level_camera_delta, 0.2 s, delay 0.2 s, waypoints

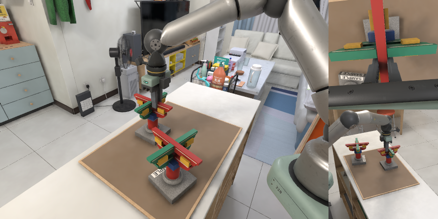R -23 347 602, 0 100 0, 59 0 81, 15. Camera 1283, 1 53 85, 100 -1 0

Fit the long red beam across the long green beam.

R500501500500500500515
